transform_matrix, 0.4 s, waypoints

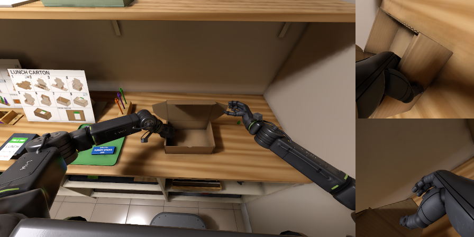R 572 -208 197, 50 83 -26, 86 -51 1, 50, tips 12 8 104, 18 71 105, 4 70 105, -11 71 102, -23 73 92. L 498 80 28, 28 11 -95, 6 99 13, 3, tips 13 -30 103, 18 -46 105, 2 -45 104, -11 -43 101, -22 -42 91. Base. Head 3 50. Camera 131 3 632, 64 3 -77, 5 -100 0
right matrix: 0.127 0.859 0.496 0.572 0.223 -0.512 0.829 -0.208 0.966 0.005 -0.257 0.197; gripper: 0.050; thumb: 0.012 0.008 0.104; index: 0.018 0.071 0.105; middle: 0.004 0.070 0.105; ring: -0.011 0.071 0.102; little: -0.023 0.073 0.092
left matrix: -0.959 0.065 0.275 0.498 0.099 0.989 0.111 0.080 -0.265 0.134 -0.955 0.028; gripper: 0.003; thumb: 0.013 -0.030 0.103; index: 0.018 -0.046 0.105; middle: 0.002 -0.045 0.104; ring: -0.011 -0.043 0.101; little: -0.022 -0.042 0.091
base: 0.000 0.000 0.000
head: 0.053 0.872

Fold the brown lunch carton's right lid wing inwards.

right matrix: 0.132 0.863 0.488 0.594 0.228 -0.506 0.832 -0.173 0.965 0.002 -0.264 0.187; index: 0.017 0.070 0.105; middle: 0.004 0.071 0.105
left matrix: -0.959 0.065 0.277 0.498 0.100 0.989 0.112 0.080 -0.266 0.135 -0.954 0.027; gripper: 0.000; thumb: 0.016 -0.067 0.079; index: 0.016 -0.023 0.092; middle: 0.004 -0.038 0.101; ring: -0.009 -0.038 0.099
